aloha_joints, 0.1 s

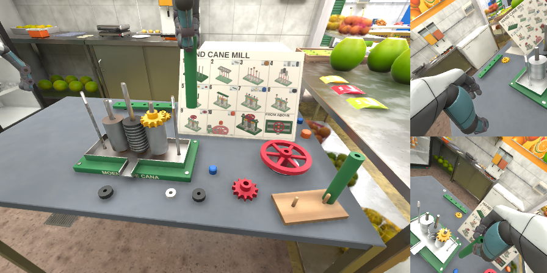R joints 151 23 -74 106 83 -97 71, 657 94 345, -2 -1 -100, 98 21 -2, 12, tips 23 42 153, 33 73 154, 8 77 155. L joints -18 92 79 98 97 -75 -5, 673 602 214, 1 1 -100, -97 26 -1, 62, tips 21 -17 153, 34 -99 155, 9 -99 154. Torso joints 235. Base. Head 8 36. Camera 279 12 397, 80 11 -59, 13 -99 0
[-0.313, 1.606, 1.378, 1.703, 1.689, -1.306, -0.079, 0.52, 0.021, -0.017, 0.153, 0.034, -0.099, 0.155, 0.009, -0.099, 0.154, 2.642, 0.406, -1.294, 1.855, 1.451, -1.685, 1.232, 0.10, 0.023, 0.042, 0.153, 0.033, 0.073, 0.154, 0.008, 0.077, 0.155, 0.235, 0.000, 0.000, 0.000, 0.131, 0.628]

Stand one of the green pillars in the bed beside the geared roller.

[-0.313, 1.605, 1.379, 1.704, 1.690, -1.306, -0.079, 0.52, 0.021, -0.017, 0.153, 0.034, -0.099, 0.154, 0.009, -0.100, 0.154, 2.687, 0.299, -1.324, 1.738, 1.429, -1.741, 1.334, 0.00, 0.023, 0.068, 0.143, 0.031, 0.062, 0.150, 0.008, 0.062, 0.148, 0.235, 0.000, 0.000, 0.000, 0.134, 0.628]
